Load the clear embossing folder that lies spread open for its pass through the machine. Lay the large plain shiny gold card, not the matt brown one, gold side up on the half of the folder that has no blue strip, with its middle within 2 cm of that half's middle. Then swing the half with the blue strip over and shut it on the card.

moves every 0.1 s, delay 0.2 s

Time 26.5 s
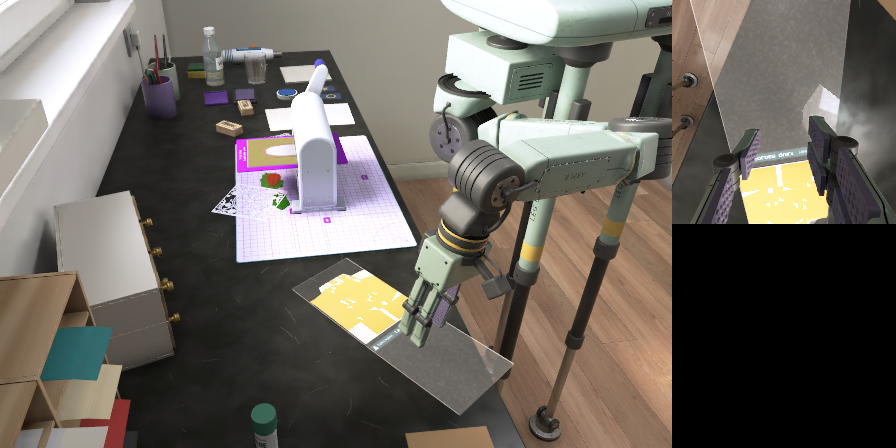C534 R535642393477597501422483440041e618597444

R533495468499512521500
R531495471499512520500
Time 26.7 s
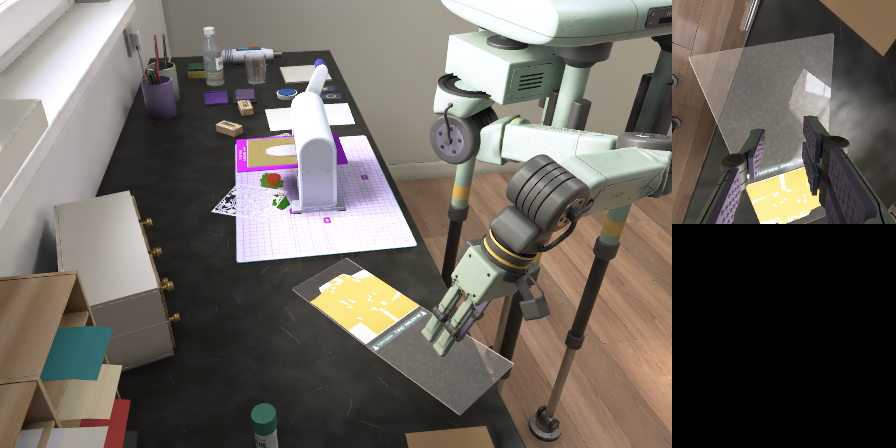C534 R542640386463593504421470446036e624605446

R528498474500512520500
R525504483500512520500
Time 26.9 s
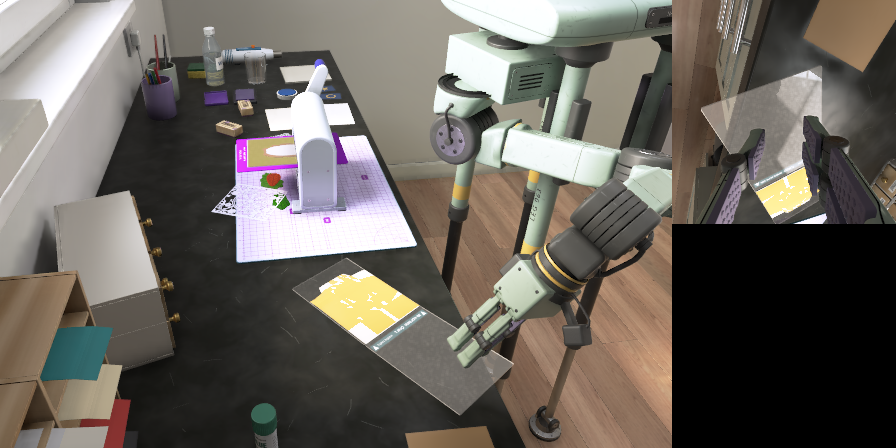C534 R549639380449585507422457454036e627613447

R522510492499512521500
R517515501499511521500
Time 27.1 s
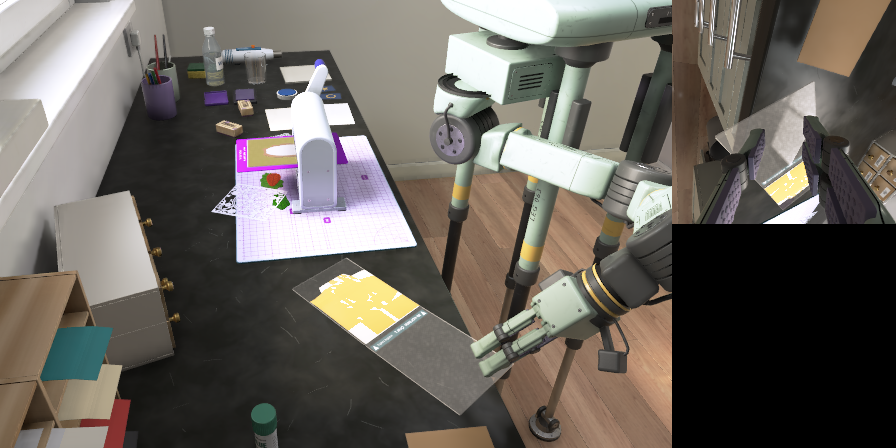C534 R555638374437577513426446460036e627619446

R514519506499511520500
R513520508499511519500
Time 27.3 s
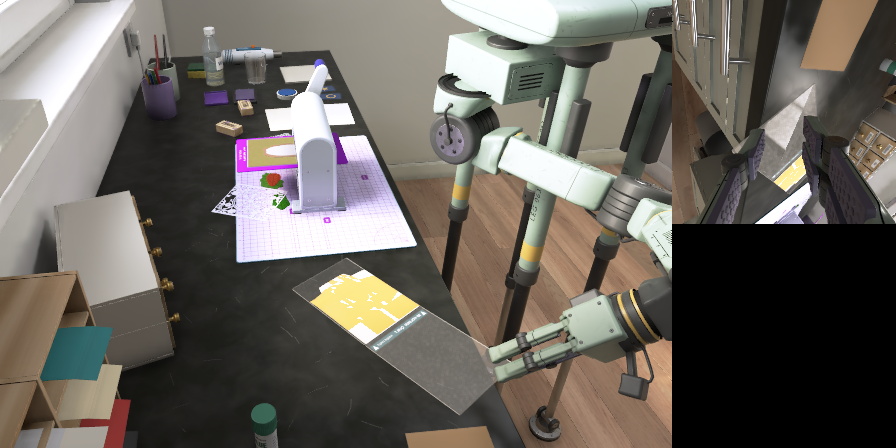C534 R560641373427566518432434467036e626625446

R512519508500511518500
R509513506500509514500
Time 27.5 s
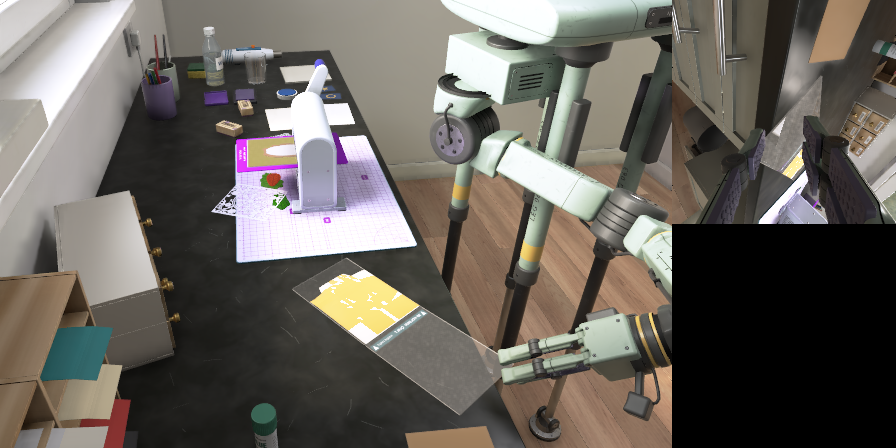C534 R562645375420555524440424473036e626633447

R506509504500506509500
R503504502500502504500
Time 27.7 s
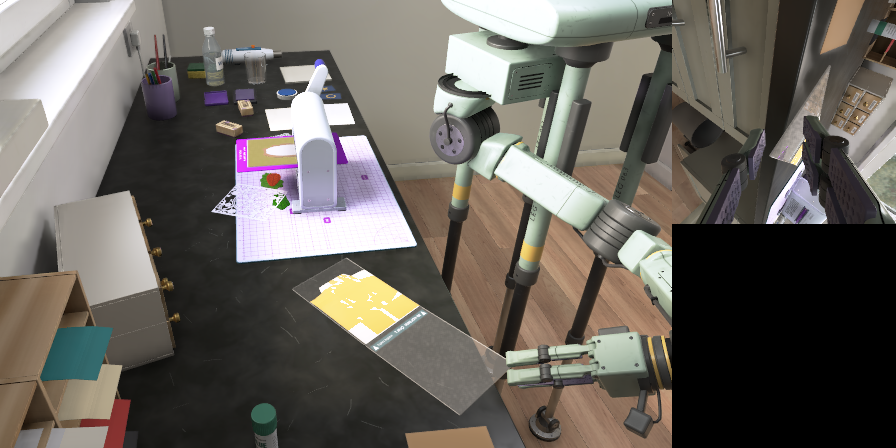C534 R565648376416546529447419476036e625639447

hold
R499500500500500500500
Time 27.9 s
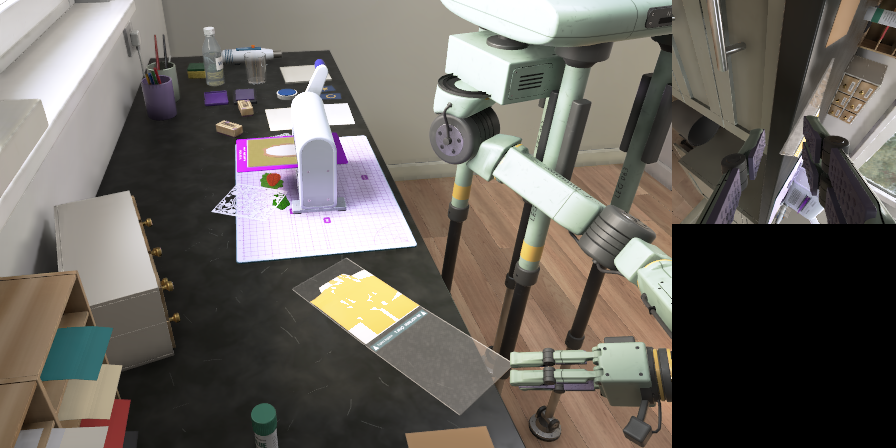C534 R566650377414539533453414479036e623642446

hold
R500500500
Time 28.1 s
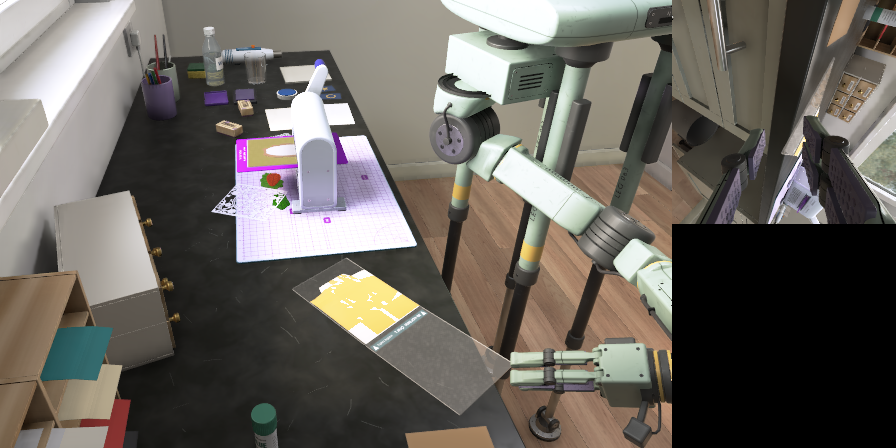C534 R566651377414539533453414479036e623642446

hold
R499500501
R497500502
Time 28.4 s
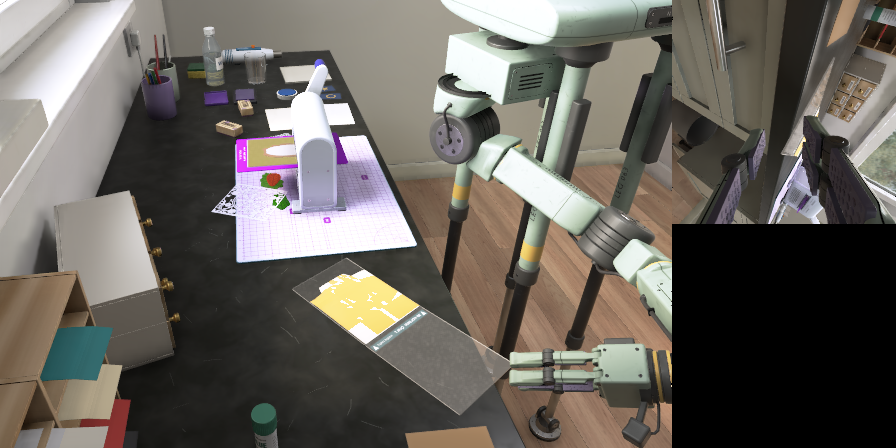C534 R566651377414539533453414479036e623642446

R494500505
R490499508
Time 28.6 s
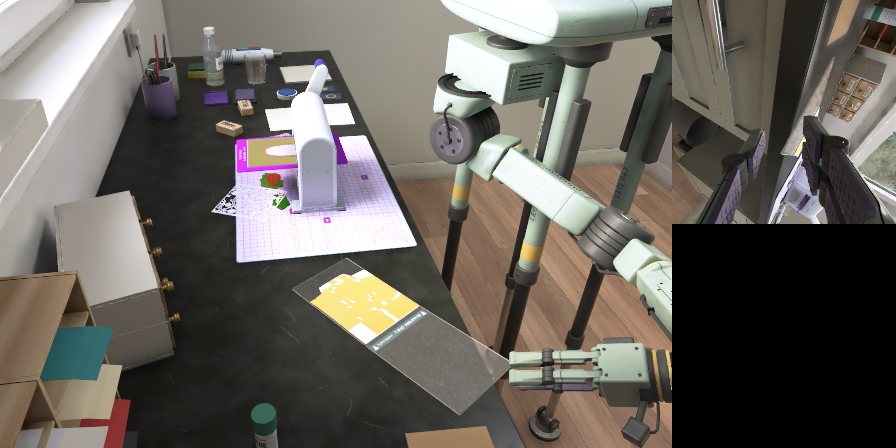C534 R566651378414539533453414479036e623643446

R488498510
R490495509499500500500
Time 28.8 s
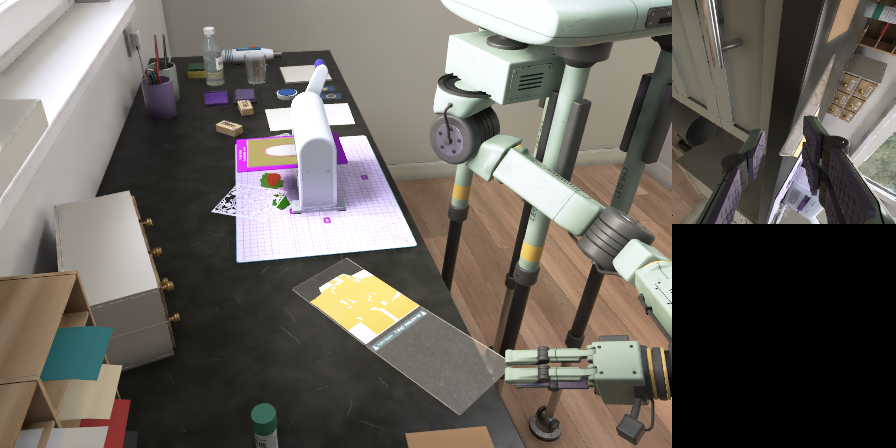C534 R565651378414539533453414479036e624643447

R492490507497501499500
R495483505495502498500
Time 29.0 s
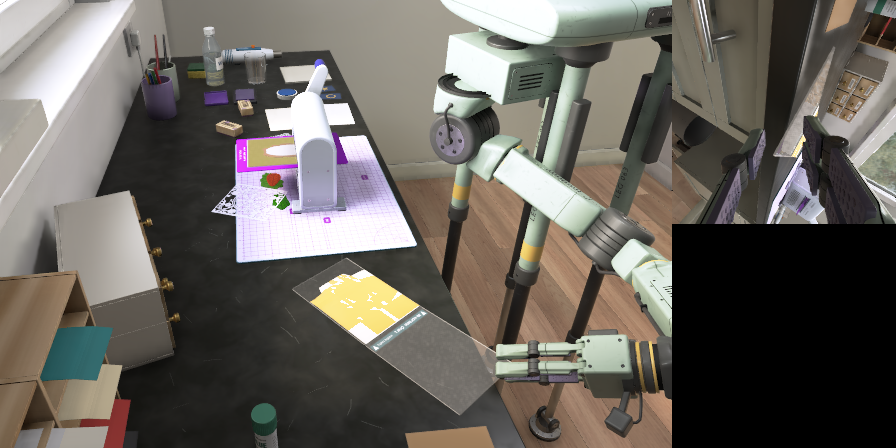C534 R561650381414539533453414479036e625645448

R496477505493503497500
R495471506491505497500
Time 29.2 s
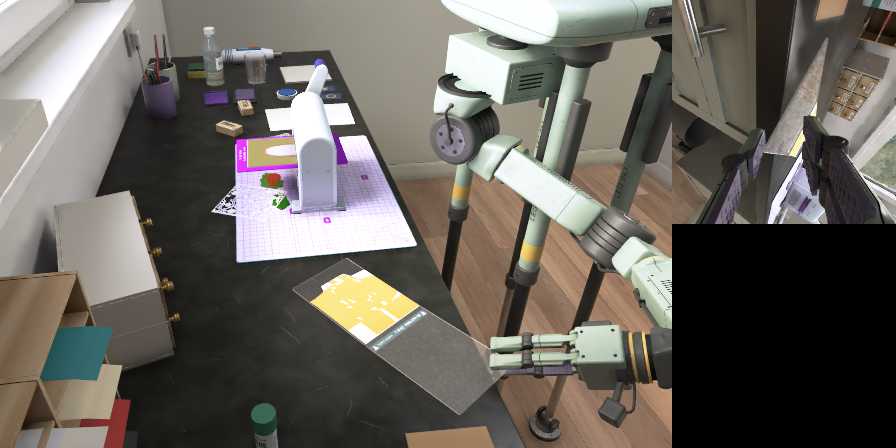C534 R560647382415541533452414482036e626645449

R493468508490506496500
R491467510490506494500
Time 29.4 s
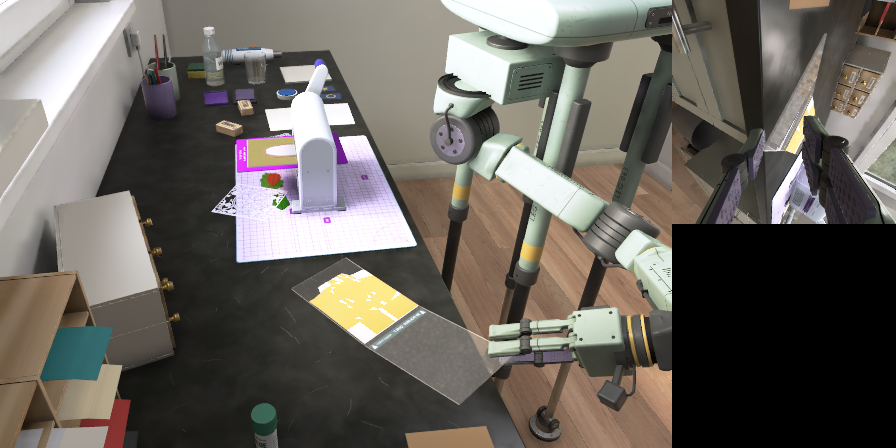C534 R559642384417545532449415488036e627642449

R489466512489506493500
R487469514490506493500
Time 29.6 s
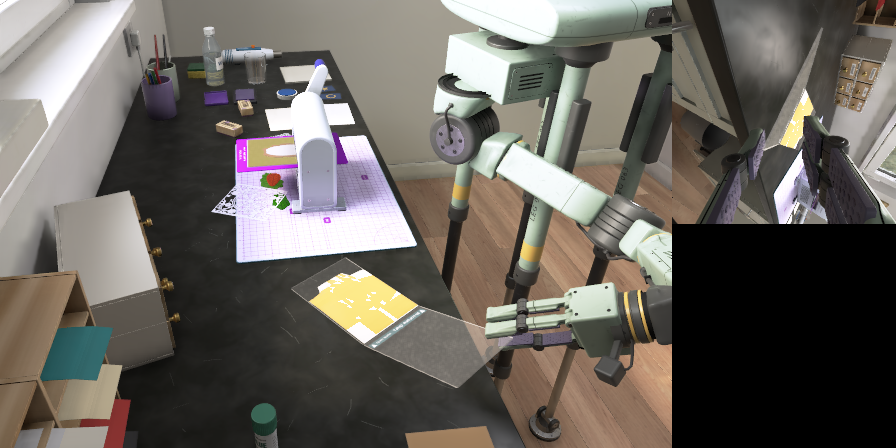C534 R557635385420550532446416497036e627637448

R485471517490505493500
R483473519490505492500
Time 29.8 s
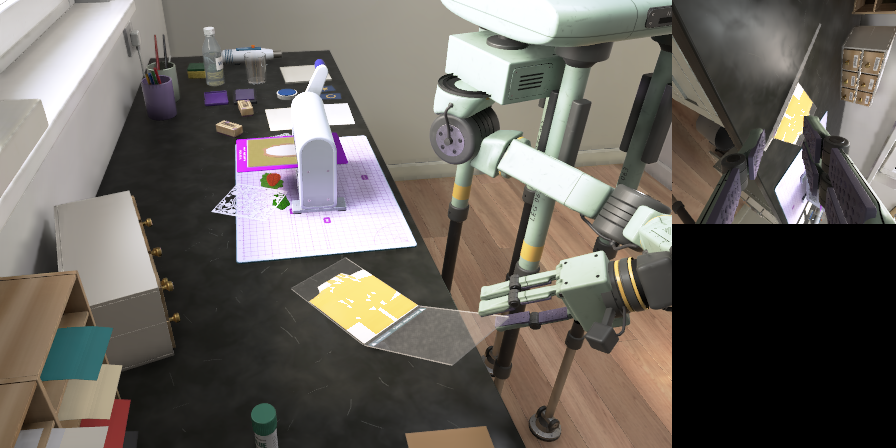C534 R556629387423556532443418504036e627632447

R482476520491505491500
R480477521491506491500
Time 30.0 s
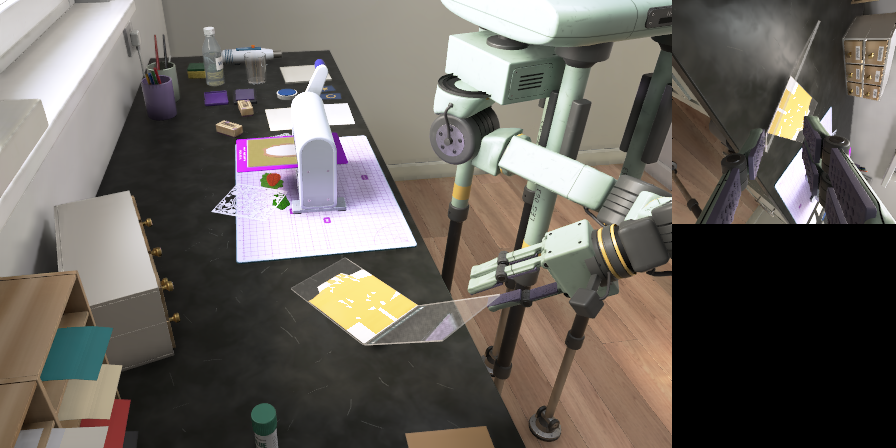C534 R552622392429564530437423514036e627626447

R479481523491505490500
R478485525491504489500
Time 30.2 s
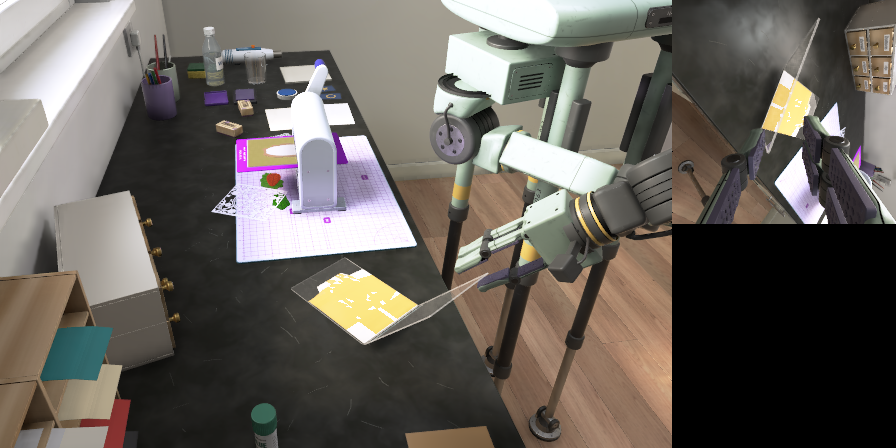C534 R548617396435571528433429522036e627621447

R478488527491504488500
R478493527491504488500
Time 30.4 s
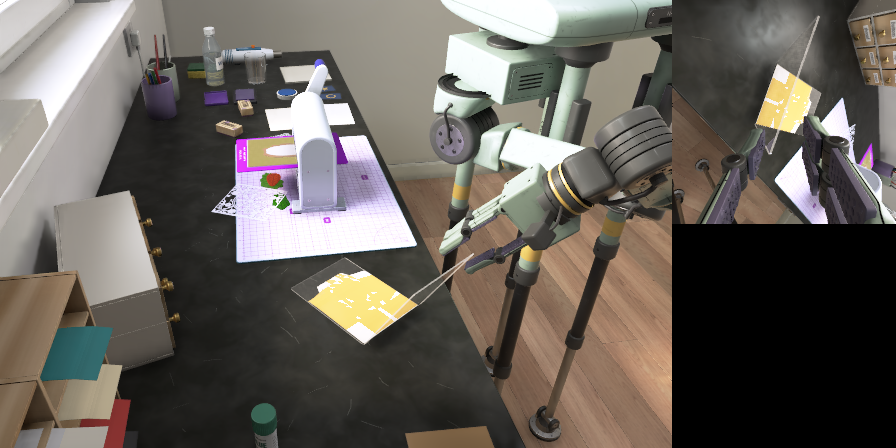C534 R543613402442577525428437529036e626615446

R478497527490504487500
R478501528489503486500
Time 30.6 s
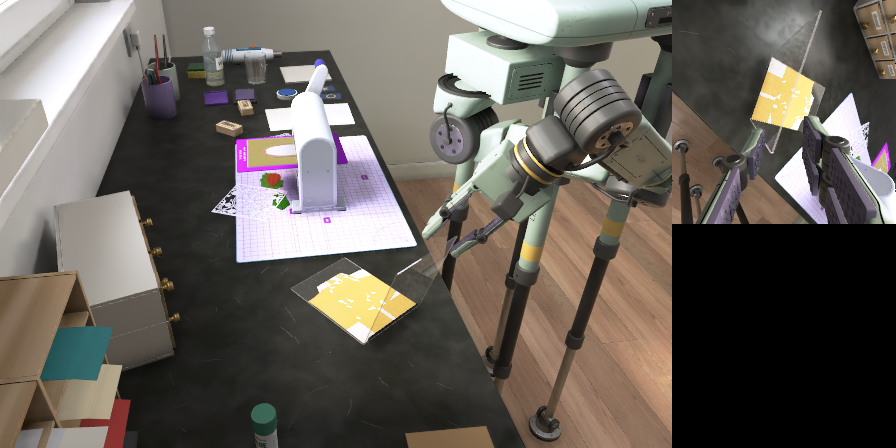C534 R538610407450584520424446536036e625610446

R478505528489502485500
R479509527489502485500
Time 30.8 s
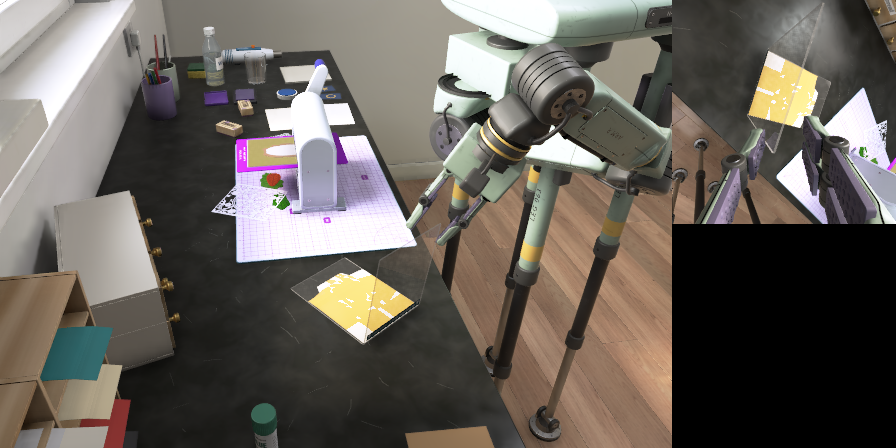C534 R533610413459590515420457542036e623604446

R478512527489501486500
R477514526490501486500
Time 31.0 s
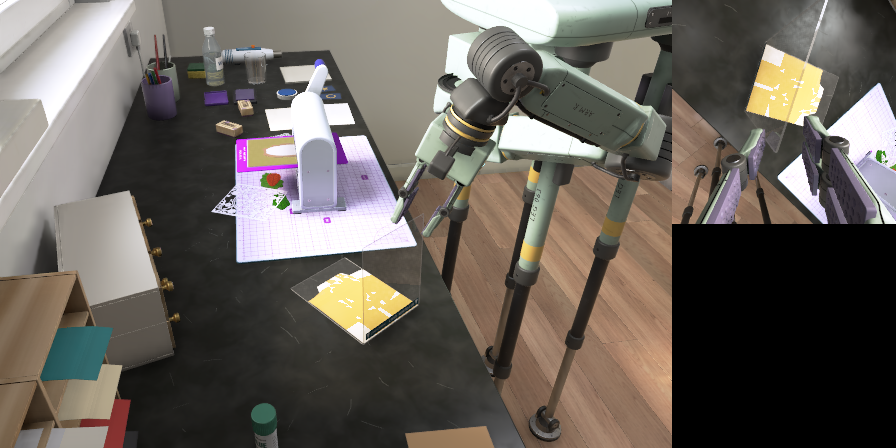C534 R529612419470595507416470546036e621597446

R478516524490500486500e473478493
R480518523490500487500e468492485
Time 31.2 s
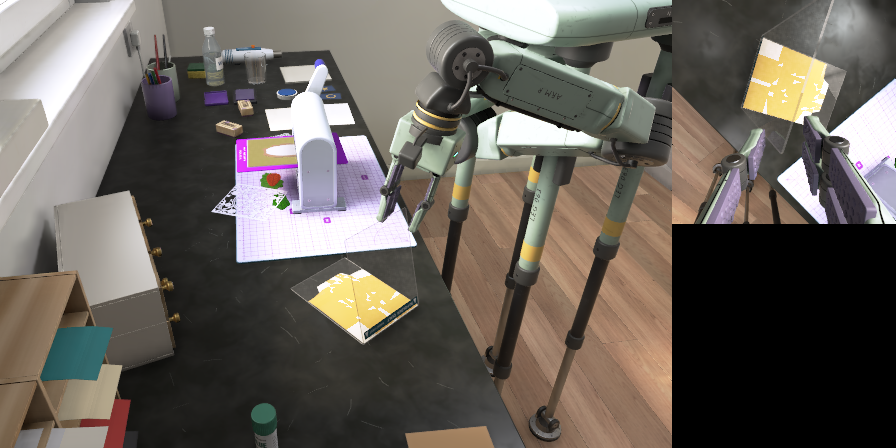C534 R524615425481598499414484548036e618591446

R481521522489500487500e463501479
R481524520489500487500e459498481
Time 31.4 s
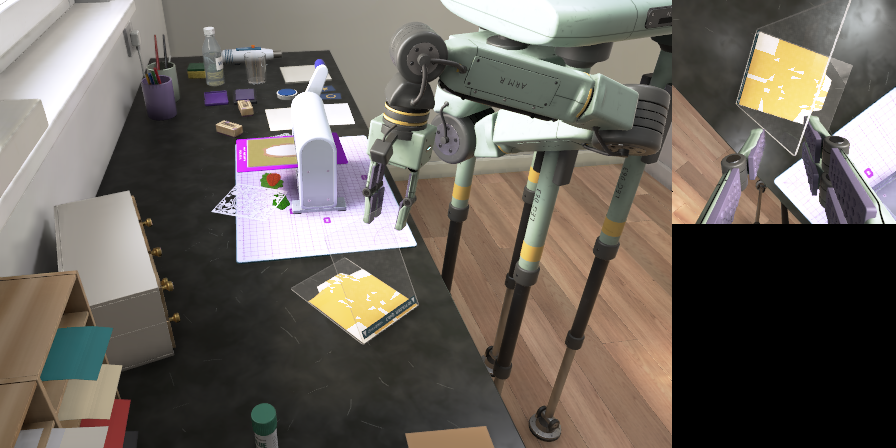C534 R520617429489599494413493549036e612586445

R483525518489499488500e458500483
R487523514490499489500e461502486
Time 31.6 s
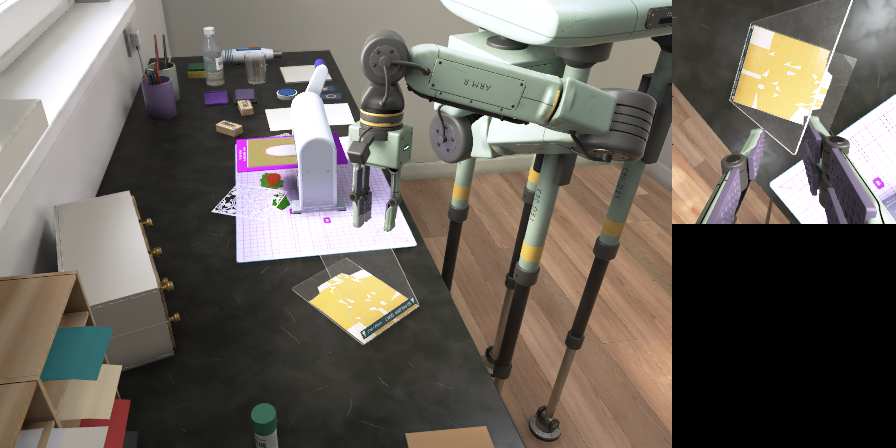C534 R515623435501599483413509549036e604586440

R489522511491499490500e464501489
R491520509492500491500e469496494
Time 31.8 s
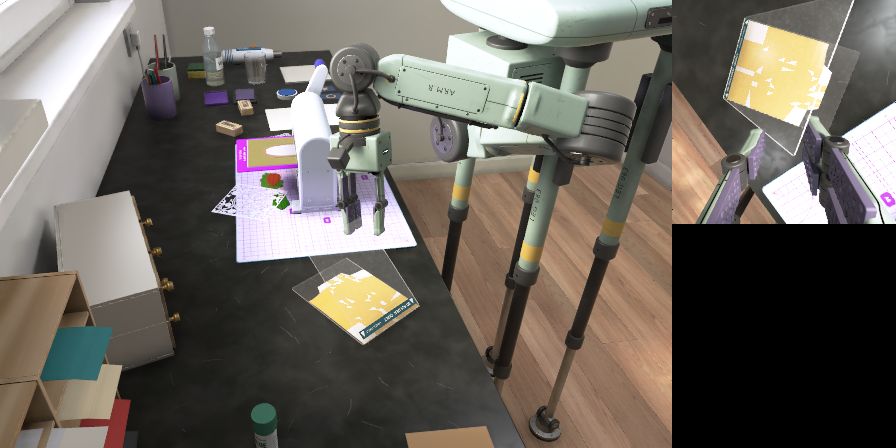C534 R512628439510596475414521547036e595585437

R493516509494500493500
R494513509495500495500
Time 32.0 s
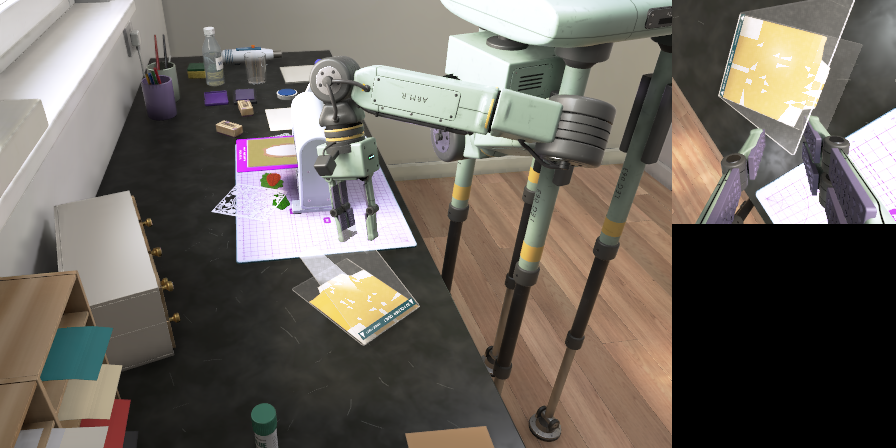C534 R509633441517593469416530545036e587585434

R493508510497500497500
R492504512
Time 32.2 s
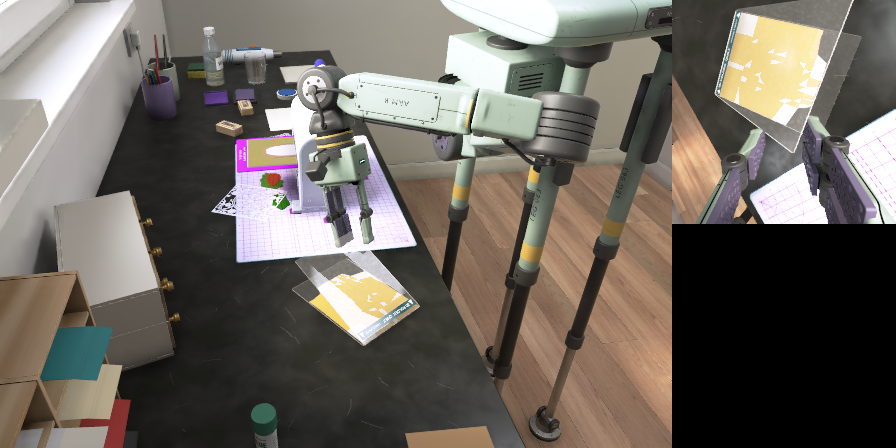C534 R508636442521591465417536544036e581584434

R492498513500498500500
R493493512501496501500
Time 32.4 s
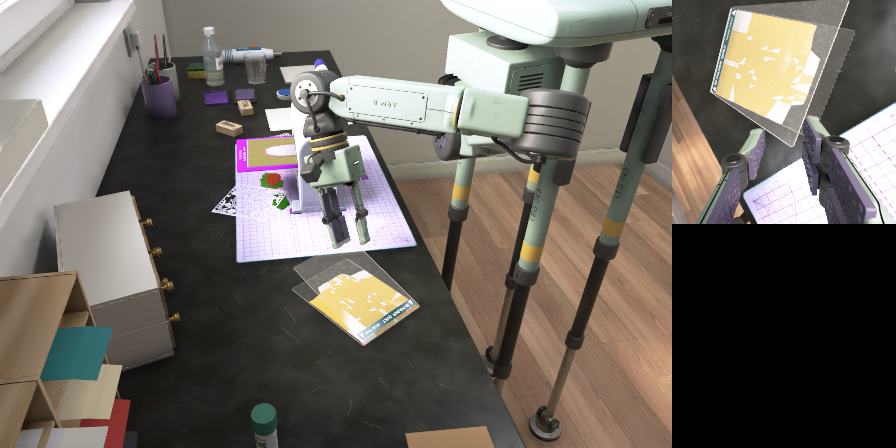C534 R507638444524590463418539543036e576583434

R495488506502492503500e495501499
R499485498503487506500e504505498
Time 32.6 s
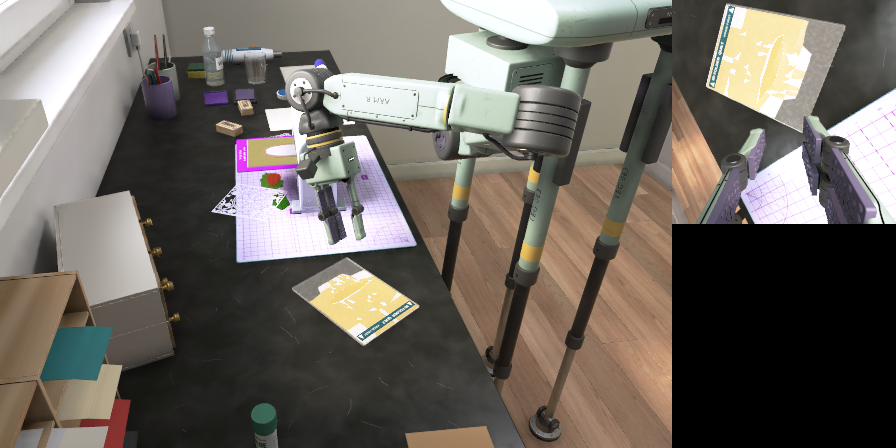C534 R505638447524590463418539542036e573581434

R504488487503482508500e515507498
R509496477503479508500
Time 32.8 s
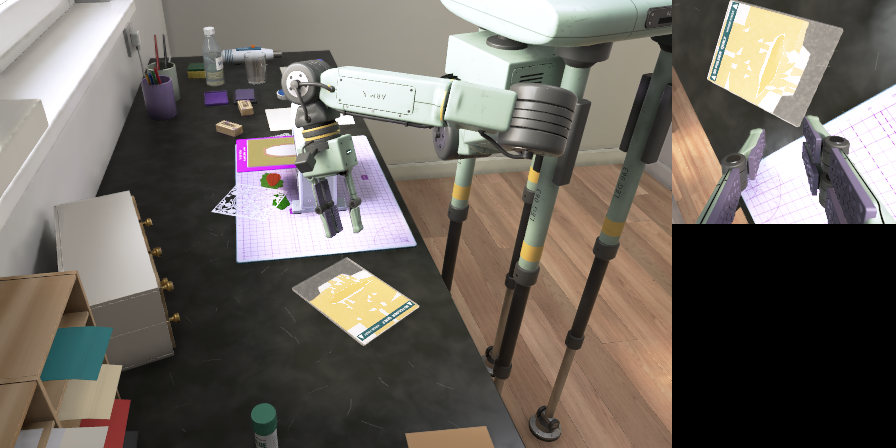C534 R504634448524591466414536536036e572581434

R511502470504477509500
R513505467504475509500
